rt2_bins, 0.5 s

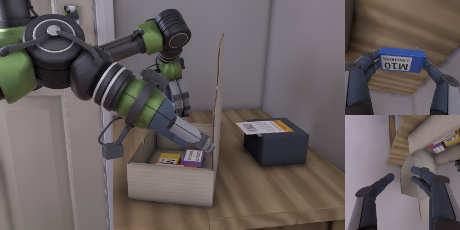R 440 -104 164, 68 39 -62, -50 87 0, 34, tips 0 -26 146, 12 25 147, -12 25 147. L 457 353 72, 16 4 -99, -26 96 0, 83, tips 0 49 146, 12 -51 147, -12 -51 147. Base. Camera 361 -601 377, 9 94 -33, 100 -9 0

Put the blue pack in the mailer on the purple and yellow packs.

0 128 128 128 128 128 128 186 128 128 128 128 128 128 128 128 128 130 46 154 128 127 88 117 128 128 128 128 128 128 128 128 128 128 128 128
